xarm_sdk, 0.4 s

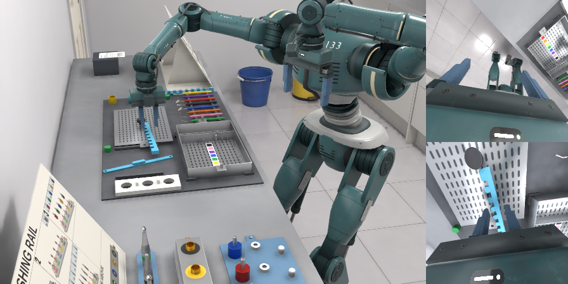R 492 -372 62, 0 2 -100, -91 42 1, 33. L 376 180 304, 0 0 -100, 0 -100 0, 110. Base. Camera 1314 945 785, -57 -68 -46, -77 64 -1
right.set_servo_cartesian([492.2, -371.5, 62.4, 179.6, 0.9, -115.1])
right.set_gripper_position(252)
left.set_servo_cartesian([375.7, 180.1, 304.2, 179.9, 0.0, 0.1])
left.set_gripper_position(850)
base.move(0.0, 0.0, 0.0)

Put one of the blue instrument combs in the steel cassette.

right.set_servo_cartesian([490.4, -389.8, 35.5, 179.9, 0.9, -114.5])
left.set_servo_cartesian([375.7, 180.2, 304.1, 180.0, 0.0, 0.1])
base.move(-0.2, -0.1, 0.0)
